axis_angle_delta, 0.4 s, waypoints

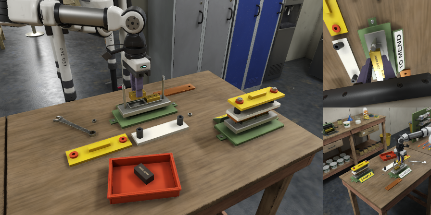R 623 3 959, 1 -1 -100, -100 -1 -1, 25. Base. Camera 1266 -254 1343, -74 40 -55, 47 88 1

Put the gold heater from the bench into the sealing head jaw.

position: -0.4 -0.2 -1.9; rotation: -0.13 0.66 -0.74 0.3; gripper: 1.9
base: -0.1 0.0 0.0
